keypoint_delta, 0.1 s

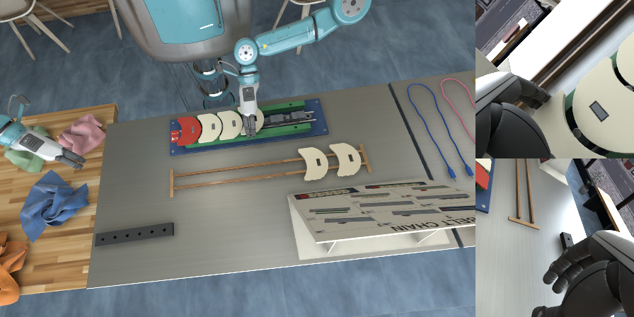R -548 583 248, 0 100 0, 87 0 -50, 27, tips 15 26 124, 23 68 125, 6 68 125. L -30 683 416, -1 100 0, -10 0 99, 96, tips 15 15 122, 21 -110 122, 4 -108 125. Base. Camera 736, -9 93 37, 100 10 0

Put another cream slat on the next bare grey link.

R500500500496500502504500498t500499500i500500500m500500500 L503506499497499498494501507t500493501i500508503m500505501 B500500500
